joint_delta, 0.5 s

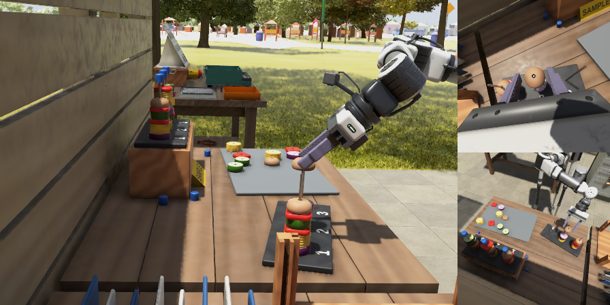R joints 38 105 -94 93 -120 83 90, 909 6 159, 60 -36 -71, -51 -86 0, 53. Torso joints 570. Base. Camera 1359 780 403, -34 -90 -26, -94 34 3

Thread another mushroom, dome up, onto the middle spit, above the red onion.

R501513514494515508487500 B500500500
